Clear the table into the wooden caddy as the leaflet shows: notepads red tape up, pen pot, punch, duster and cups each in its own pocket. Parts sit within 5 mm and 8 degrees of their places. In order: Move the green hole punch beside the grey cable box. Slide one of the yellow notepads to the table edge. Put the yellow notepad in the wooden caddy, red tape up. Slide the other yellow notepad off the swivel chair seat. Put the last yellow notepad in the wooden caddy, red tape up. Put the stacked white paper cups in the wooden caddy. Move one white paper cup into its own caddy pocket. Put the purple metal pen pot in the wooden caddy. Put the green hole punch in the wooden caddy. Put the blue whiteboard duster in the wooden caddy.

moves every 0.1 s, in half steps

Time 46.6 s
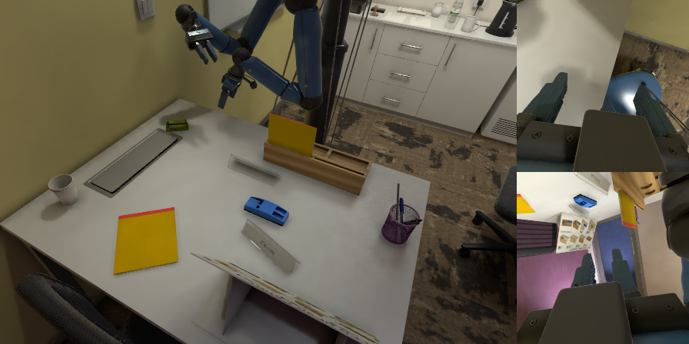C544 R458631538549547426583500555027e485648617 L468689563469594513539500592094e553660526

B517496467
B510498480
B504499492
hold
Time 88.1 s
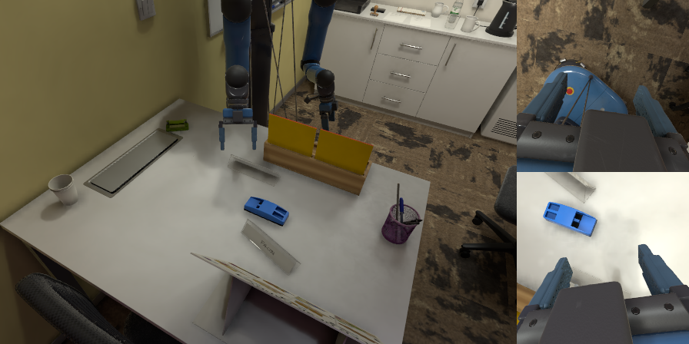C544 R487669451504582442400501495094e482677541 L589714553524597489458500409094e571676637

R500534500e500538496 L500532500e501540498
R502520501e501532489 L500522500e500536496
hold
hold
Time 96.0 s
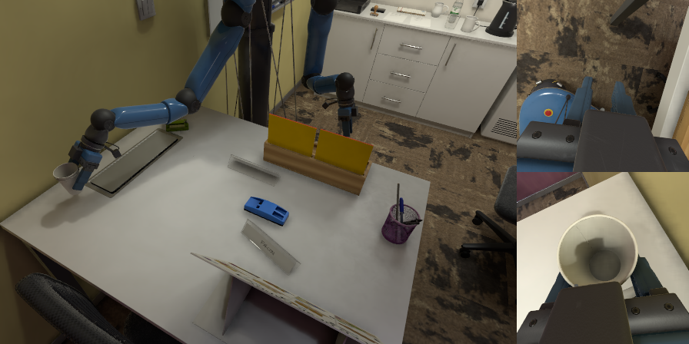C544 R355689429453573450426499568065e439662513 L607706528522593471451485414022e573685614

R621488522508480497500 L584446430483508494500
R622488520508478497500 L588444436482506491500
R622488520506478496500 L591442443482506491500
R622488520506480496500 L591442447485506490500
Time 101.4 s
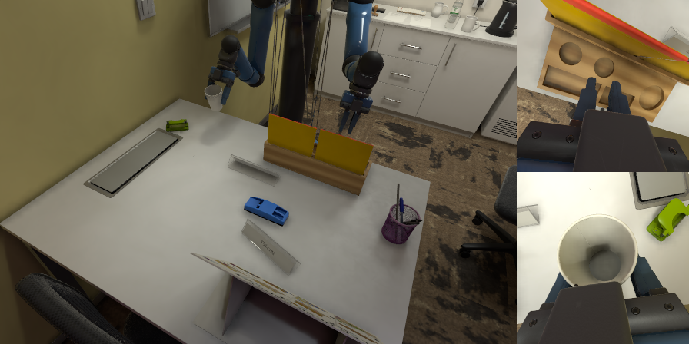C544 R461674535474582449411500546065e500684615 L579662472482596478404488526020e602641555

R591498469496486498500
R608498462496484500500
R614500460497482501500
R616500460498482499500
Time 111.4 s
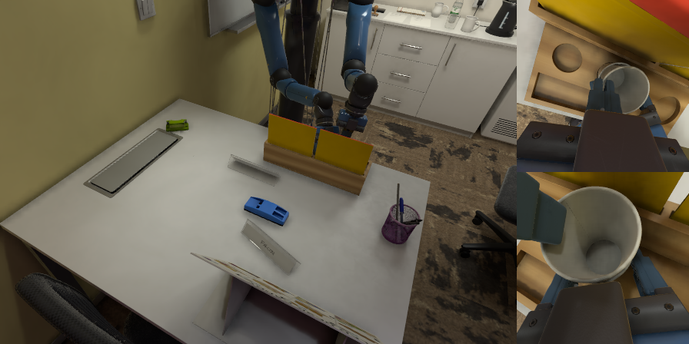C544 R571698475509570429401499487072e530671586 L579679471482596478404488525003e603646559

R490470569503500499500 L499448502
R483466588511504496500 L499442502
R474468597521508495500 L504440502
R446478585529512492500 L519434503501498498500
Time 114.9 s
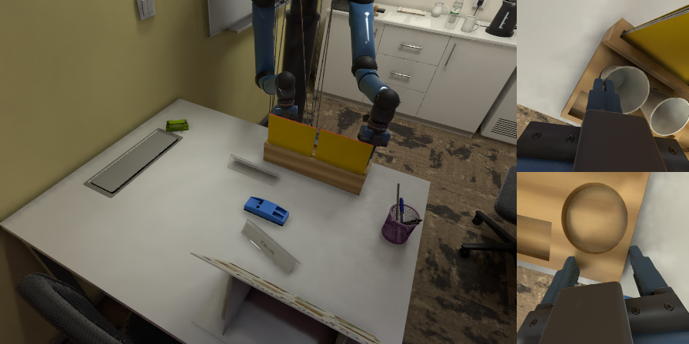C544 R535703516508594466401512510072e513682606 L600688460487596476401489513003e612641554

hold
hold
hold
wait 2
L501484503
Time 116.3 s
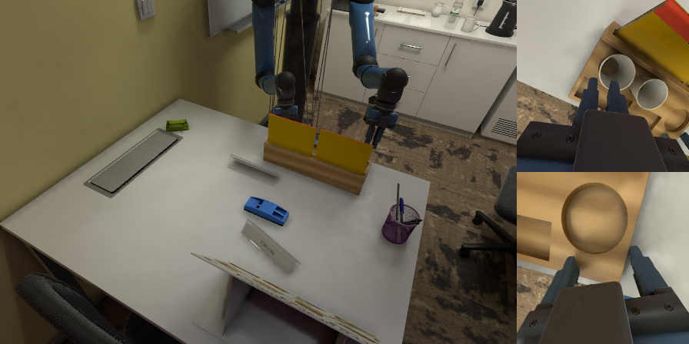C544 R535703516508594467401512510072e513682606 L602671463487596476401489513016e612640553

hold
R500474500 L515498501498496499540
R500450500 L538496501498492499540
R502444501 L570494503499488497540
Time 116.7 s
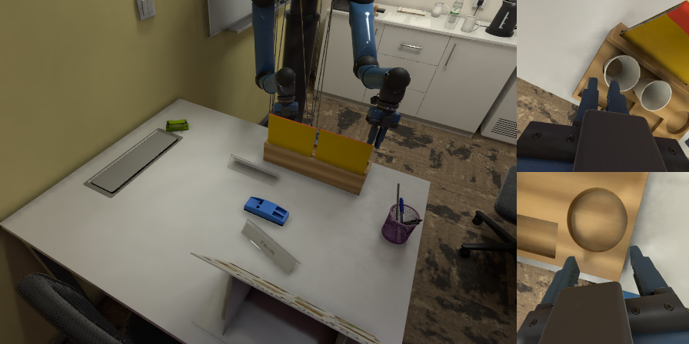C544 R535697515508594466401512510072e514681603 L605671463488596475401490510016e614640554

R502450501 L598490504497484496540
R500468500 L614490508497480496540
L620490511497478496540
R500498500 L620488515497478496538
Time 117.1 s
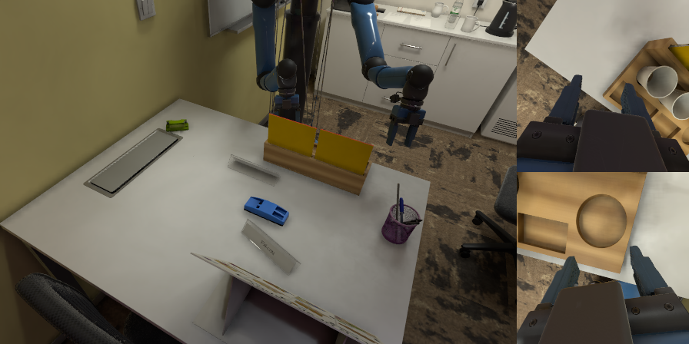C544 R535690516508594466401512510072e515680600 L630669465494596471400492495056e624642555

L619488521496478496500
L618488528496478496500
L619488530497478496500
L616488536497476496500
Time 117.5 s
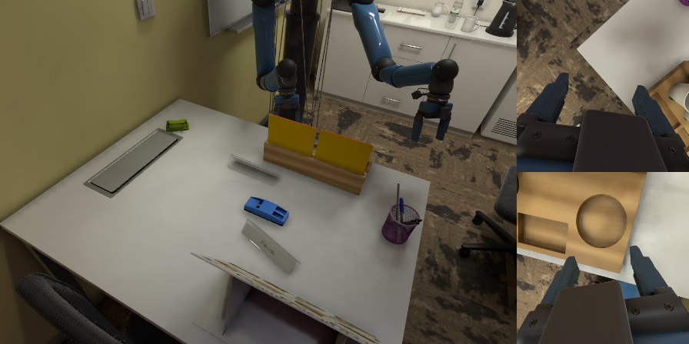C544 R535690516508594466401512510072e515680600 L657666470502595468402495478094e636644559

L614488541498476495500
L611488546498478495500
L611488551498478495500
L609488554498478495500
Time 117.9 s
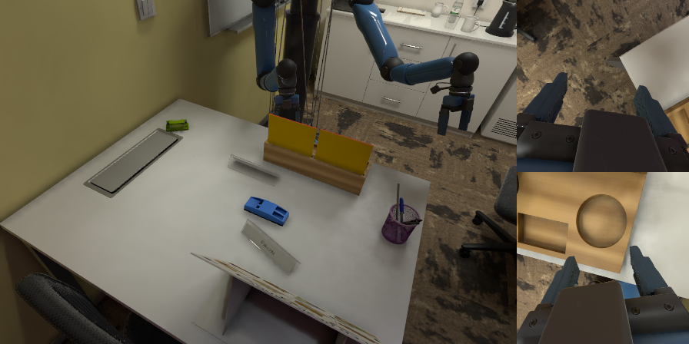C544 R535690515508594467401512510072e515680600 L682664480511594468408497462094e646645564

L605488559497478496500
L599490561497478496500
L590490558498478495500
L564492543498484495500
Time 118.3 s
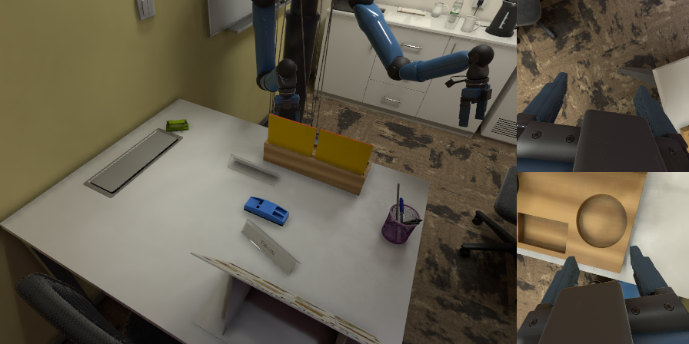C544 R535690516508594467401512510072e515680600 L702662491518593468414499448094e656647570

L538494526499492497500
L519496512500496500500
hold
hold
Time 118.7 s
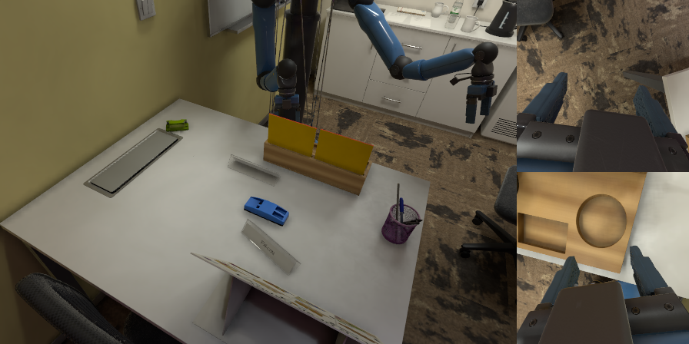C544 R535690516508594467401512510072e515680600 L710661496521593469418499443094e658647571

B500500499
B503501493
B509502482
B515503470
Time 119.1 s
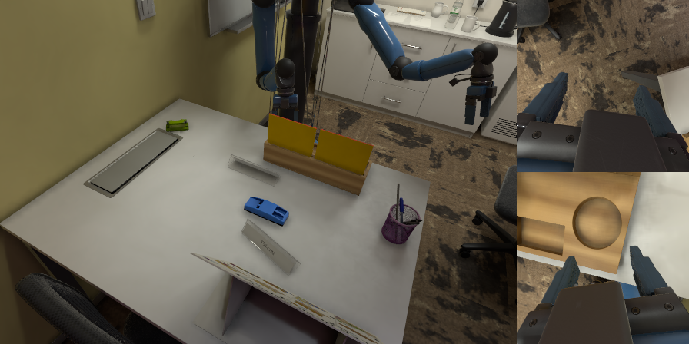C544 R533690515507594466401512512072e514680599 L708660494520593468417499444094e656647567

L498504495501500498500 B521503459
B526504449
B529505442
B531505437
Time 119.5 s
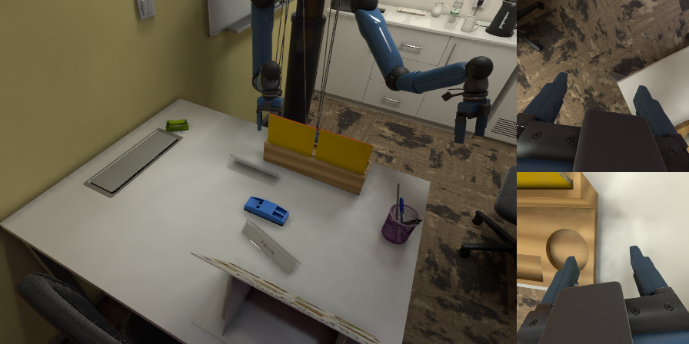C544 R513690509502594466405512528072e508680596 L682661459516592465409500459094e644647543

B532505434
B532505435
B530504439
B528504444
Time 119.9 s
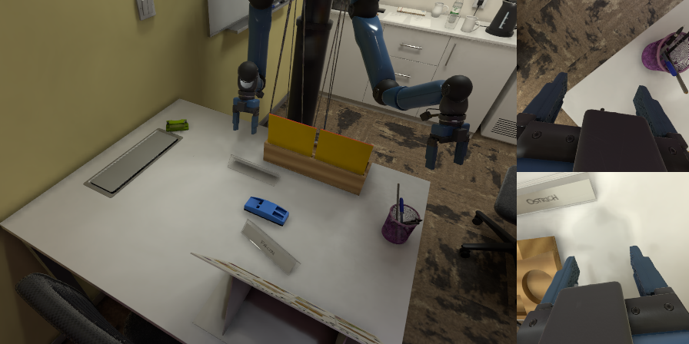C544 R488691507495594466412512546072e500680593 L643661425509593463403500477094e623647514

B524504451
R501498503500502500500 B519503461
B513502473
R503496504500500500500 B506502486
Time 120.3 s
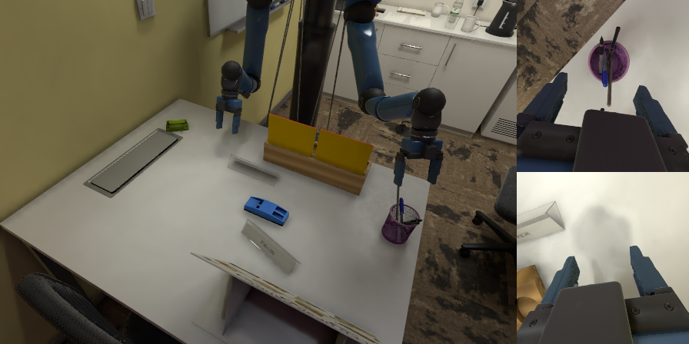C544 R472691509491594467419512558072e495680592 L616661408504593462401500490094e607647499

hold
R503496504
hold
hold
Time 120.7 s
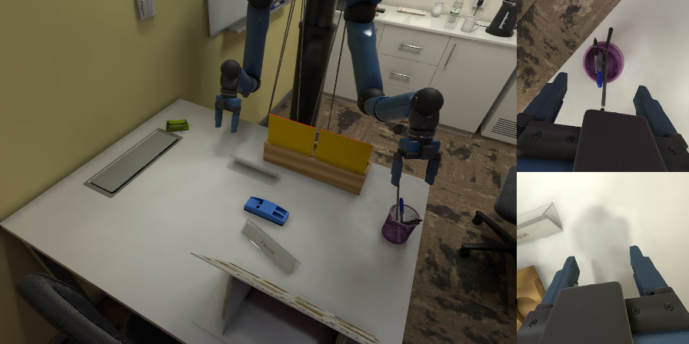C544 R472690510491594467419512558072e495680593 L615661408504592462400500490094e606647498

hold
hold
hold
hold
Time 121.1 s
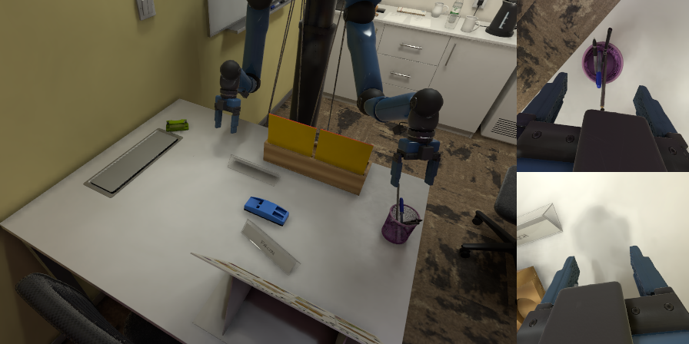C544 R471690509491594467419512558072e495680592 L615661407504593462400500490094e606647498

L500510496
L501528489
L501552480
L504570475
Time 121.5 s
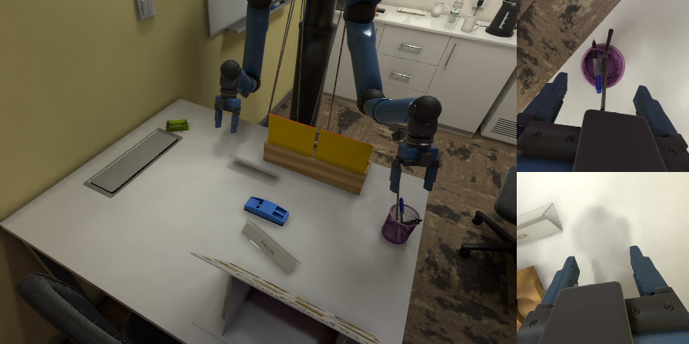C544 R471690509491594467419512558072e495680592 L615667405504593462400500490094e606648499

L503568477
L502556483500500500500
L501546485
L501540485
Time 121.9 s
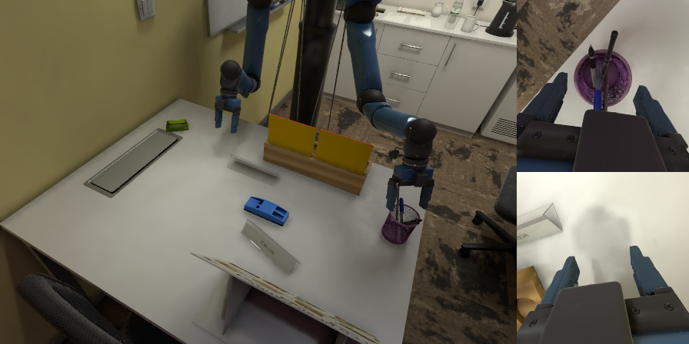C544 R472690509491594467419512558072e495680592 L615680401504593463400500490094e606648499

L502536487
L501530489
L501522494
L500512496
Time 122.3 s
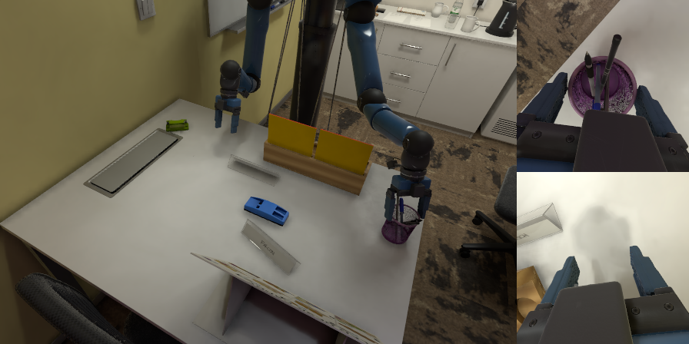C544 R472690509491594467419512558072e495680592 L616688398504593463400500490094e606647498

L501504498
hold
hold
L499500502500500500460
L499500502500500500460
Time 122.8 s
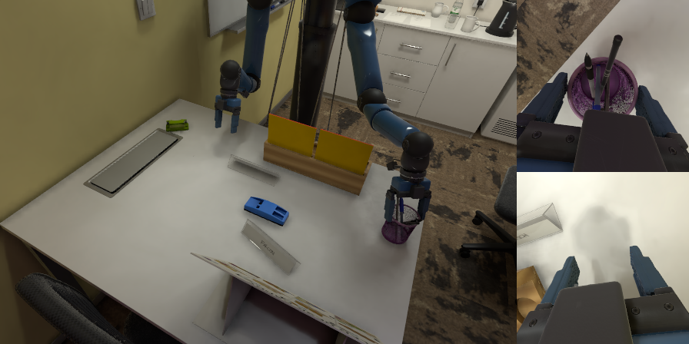C544 R472690509491594467419512558072e495680592 L616689398504593463400500490094e606647498

L500500500500500500460
hold
L500498500500500500460
L500498500500500500490
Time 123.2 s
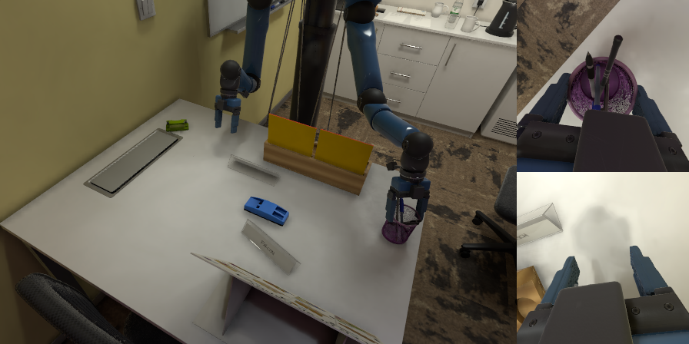C544 R472690509491594467419512558072e495680592 L616689397504593463400500490084e606647498

L500498500500500500490
L500498500500500500490
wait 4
L500474500
L500448500
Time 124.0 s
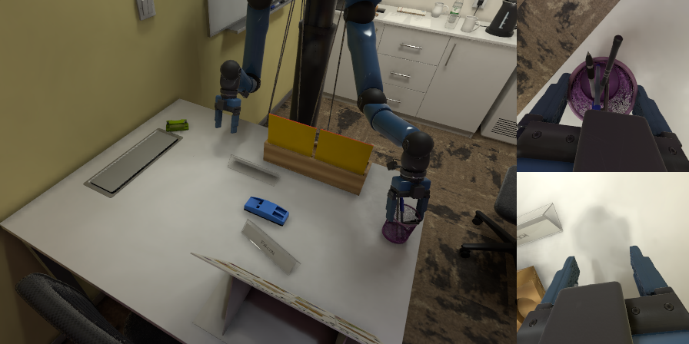C544 R472690509491594467419512558072e495680592 L616688397504593463400500490084e606646498

L499444502
L501456503
L500476500
L500492500
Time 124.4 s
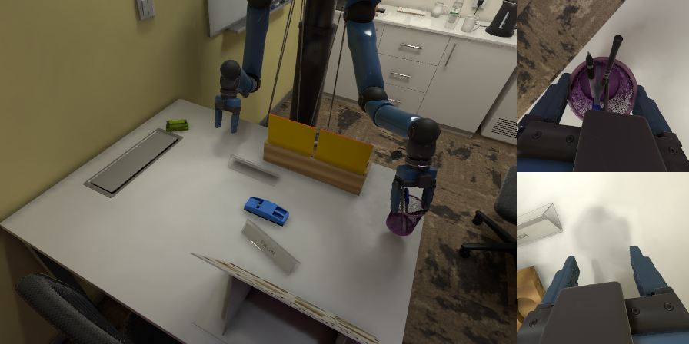C544 R472690510491594467419512558072e495680592 L616677398504593463400500490084e606644496

hold
hold
hold
R500492500e500494500 L500492500e500494500
R500482500e500484500 L500482500e500484500
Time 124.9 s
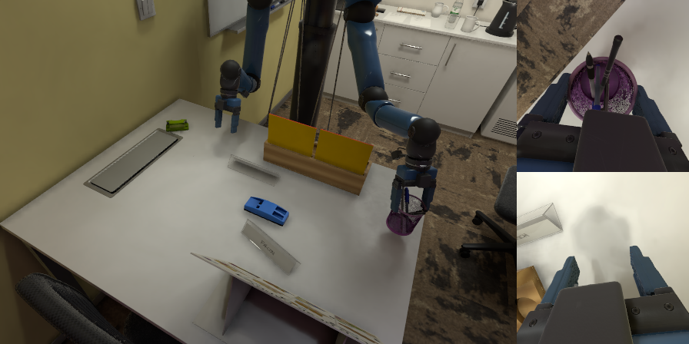C544 R472690509491594467419512558072e495679592 L616677397504593463400500490084e606644496

R500472500e500472500 L500470500e500472500
R499462502e500464500 L501460503e500464500
R501452503e499458497 L501452503e501458498
R501450503e499458497 L499450502e501456498
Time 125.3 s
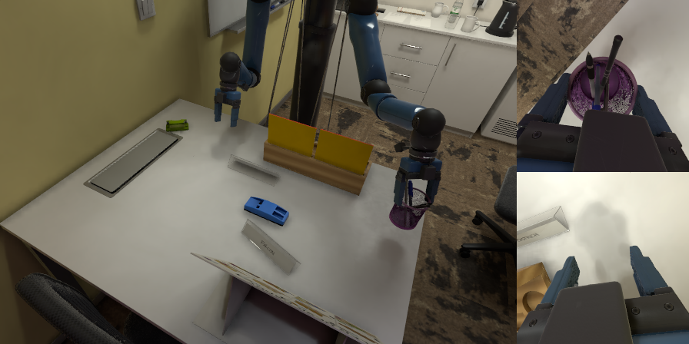C544 R472681509491594467419512558072e495672592 L616668398504593463400500490084e606636496

R500454500e499458497 L500452500e501458498
R498458499e499460497 L500456500e501458498
R500462500e500462500 L500462500e500460500
R500462500e500462500 L499462502e500462500
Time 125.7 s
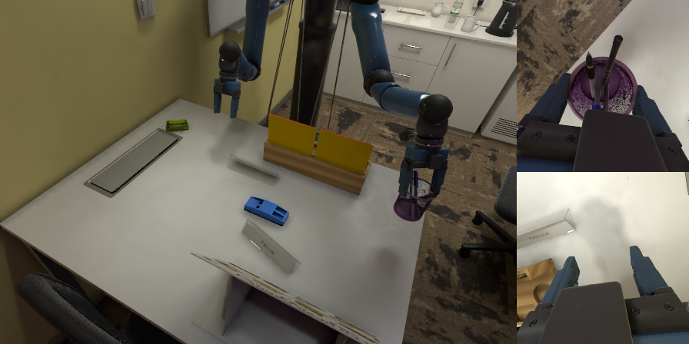C544 R471672509491594467419512558072e495663591 L616659397504593463400500490084e606627496

R500460500e500462500 L499458502e500462500
R499462502e500462500 L500460500e500460500
R499462502e500462500 L500460500e500460500
R500460500e500462500 L501460503e500462500
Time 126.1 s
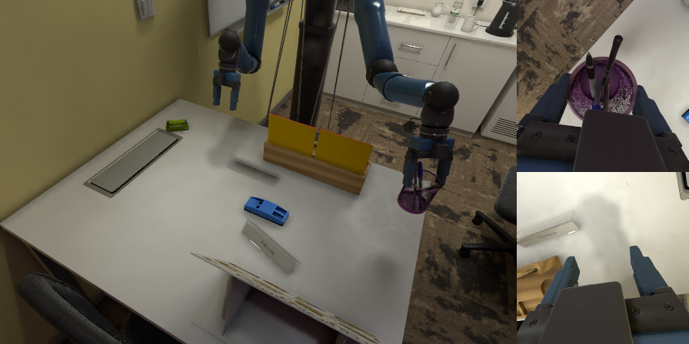C544 R471663509491594467419512558072e495654591 L616650397504593463400500490084e606618496

R502460501e500460500 L501460503e500462500
R502462501e501460503 L500462500e500460500
R500460500e500460500 L500458500e500458500
R500460500e500460500 L500458500e500460500
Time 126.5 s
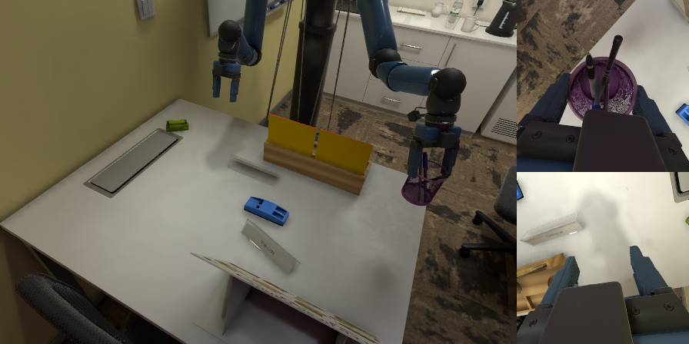C544 R472654509491594467419512558072e495645592 L616641397504593463400500490084e606609496

R499460502e500460500 L500460500e500460500
R499464502e501462503 L499462502e500462500
R500470500e502464505 L499470502e501464503
R500482500e502474505 L499482502e501474503
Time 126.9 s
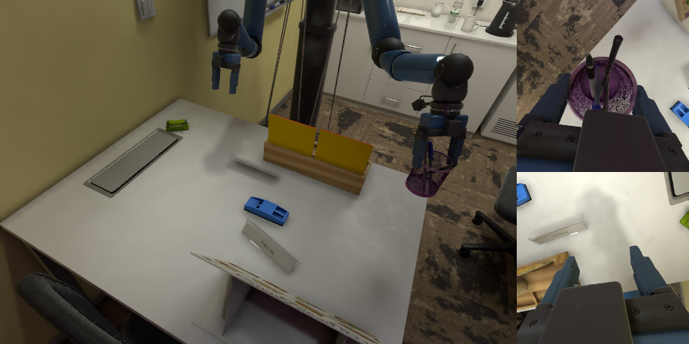C544 R471646509491594467419512558072e495636592 L616633397504593463400500490084e606600496

L500492500
hold
R500498500
hold
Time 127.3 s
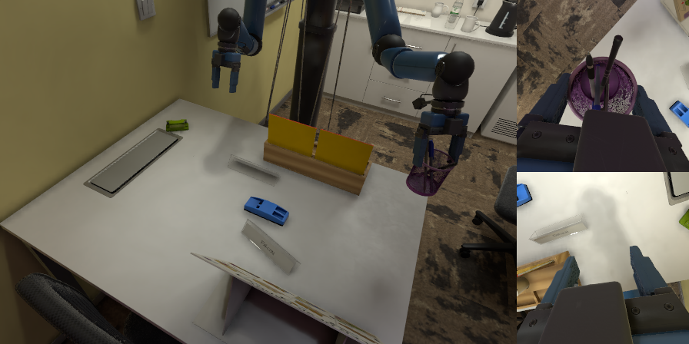C544 R471646509491594467419512558072e495635593 L616633397504593463400500490084e606599496

hold
L503500521500502500500
L506506546500506500500
L509516576502512501500
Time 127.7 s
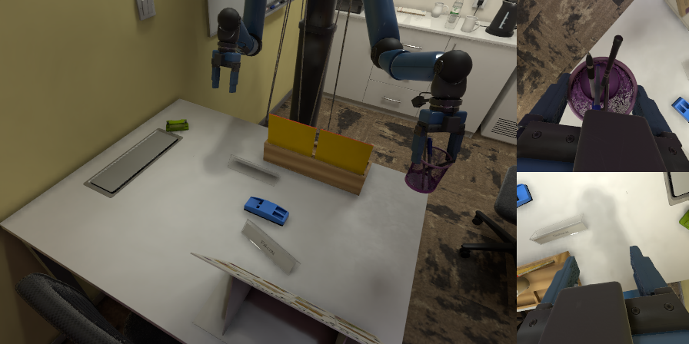C544 R471646509491594467419512558072e495635592 L616633401503593463400500492084e606604500

L512520602503516499500
L512524615503518499500
L508526618504518502500
L499526614504518500500
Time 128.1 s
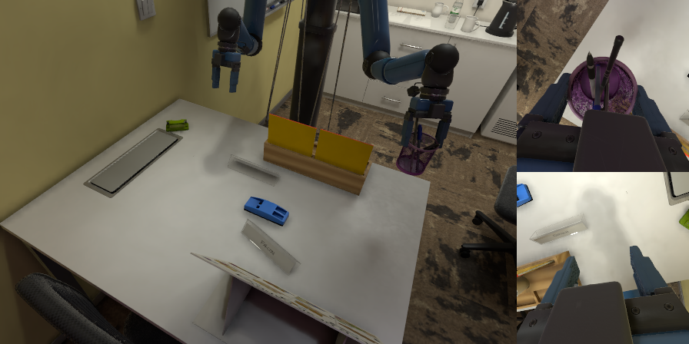C544 R472645509491594467419512558072e495635592 L619639426498593464400500506084e608621517

L488526610503520499500
L473528607502520501500
L460528603502518501500
L446528596503518499500
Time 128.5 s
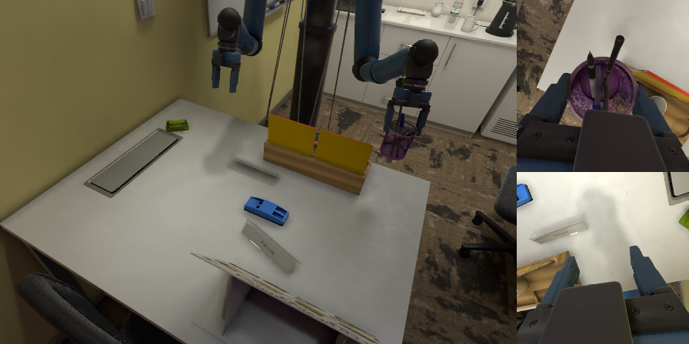C544 R472645509491594467419512558072e495635592 L613645450493593465402500520084e605633537

L434528592503520499500
L426530590502520501500
L422532589502518501500
L421532588502518501500
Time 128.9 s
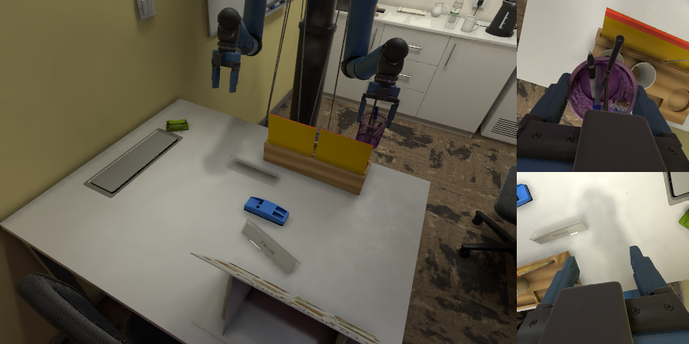C544 R471645509491594467419512558072e495635592 L598652470489594467406500534084e600639557

L419534587501520503500
L419536587499520502500
L420536585499518502500
L418538584499518502500
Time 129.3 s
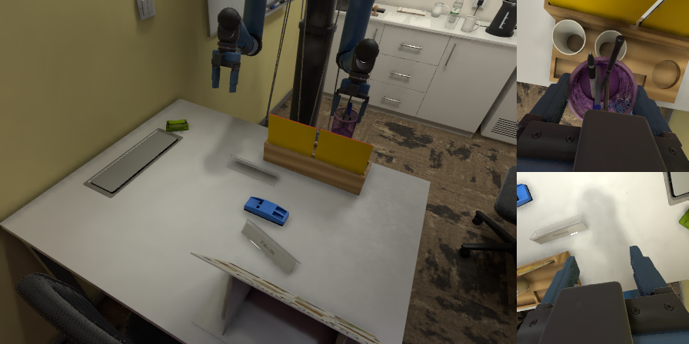C544 R471645509491594467419512558072e495635592 L580659489484594469412500547084e600640578

L418540584499520502500
L420540585499520502500
L421540583499520502500
L421540583501520503500
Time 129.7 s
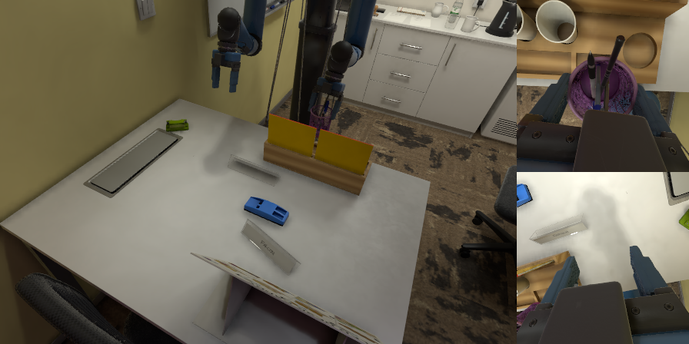C544 R471645509491594467419512558072e495635592 L562668508479593470419501559084e610637593

L425538579500518504500
L443528561498514504500
L462518539499510502500
L479510519
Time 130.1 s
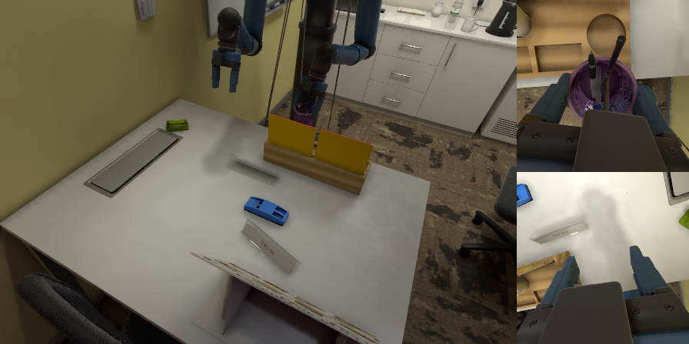C544 R472645509491594467419512558072e495635592 L550674521475593472426500567084e620635593

hold
hold
hold
L495500493
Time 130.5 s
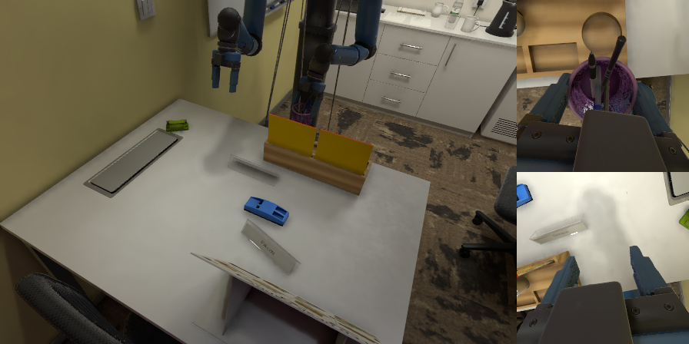C544 R471645509491594467419512558072e495635592 L549675522474593472426500568084e620635593

L487502482
L475506465
L464510451
L454512439
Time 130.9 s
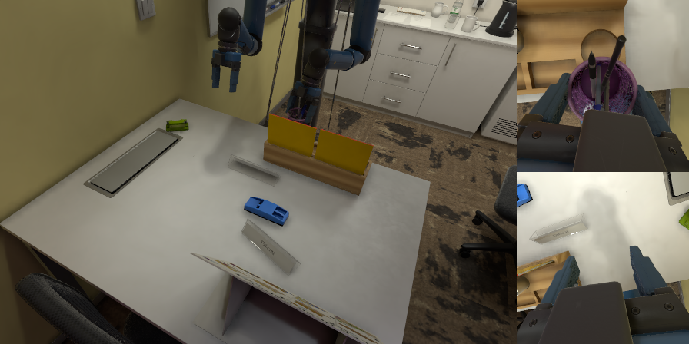C544 R472645509491594467419512558072e495635592 L542677513475593473426500568084e613638587

L453512434
L459514444
L470518461
L486520479
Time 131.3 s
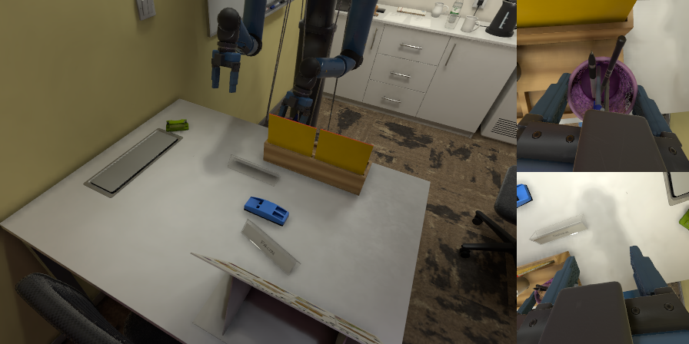C544 R471646509491594467419512558072e495635592 L534681502475593473426500568084e603640576

L498522495
L501522503
L501520503
L500514500
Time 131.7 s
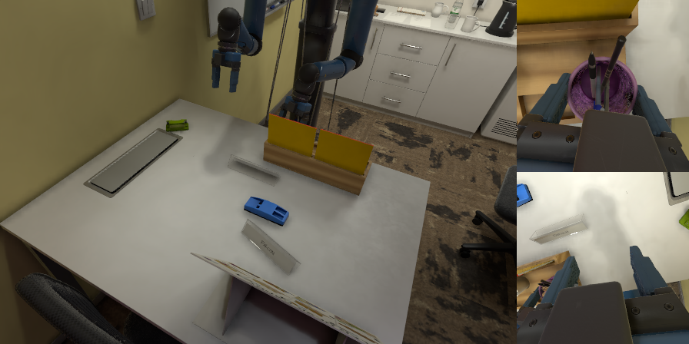C544 R472645509491594467419512558072e495635592 L534686502475593472426500568084e603640576

L500508500
hold
L500500500501502498500
hold
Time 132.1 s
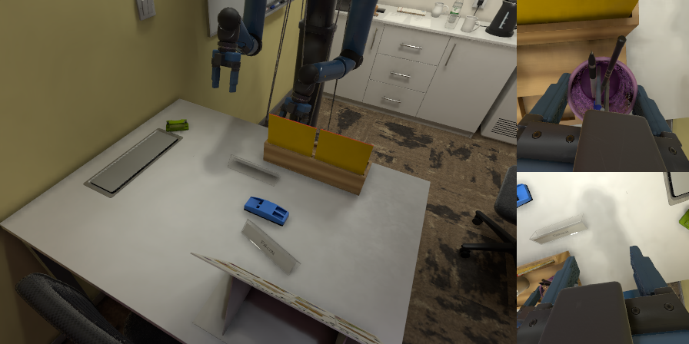C544 R471645509491594467419512558072e495635592 L534687502475593473427500568084e603640576

L500500500500500500500
hold
hold
L500500500500500500510
hold
